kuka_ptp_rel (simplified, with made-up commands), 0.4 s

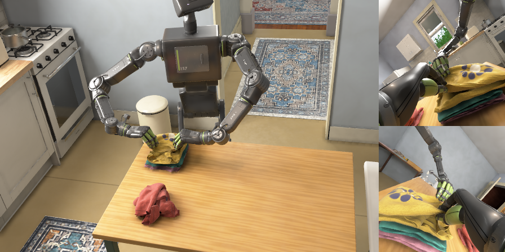R joints 20 61 -39 96 143 -49 -94, 421 -191 96, 18 61 -77, 21 74 64, 1, tips 15 36 126, 22 52 126, 5 52 126, -13 49 122, -28 49 109. L joints 83 18 -125 70 23 50 53, 449 -75 101, -14 -64 -75, 13 74 -66, 0, tips 15 -41 126, 21 -56 127, 4 -54 127, -12 -47 122, -27 -49 109. Torso joints 442. Base. Camera 2115 161 1352, -82 -9 -56, -4 100 -9

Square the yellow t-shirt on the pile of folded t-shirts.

R: PTP_REL {A1 2.34, A2 -1.11, A3 -0.19, A4 -2.23, A5 -0.90, A6 -1.63, A7 1.42}
R: GRIP(0.0)
L: PTP_REL {A1 0.01, A2 -1.56, A3 0.02, A4 -4.16, A5 -0.31, A6 2.51, A7 1.83}
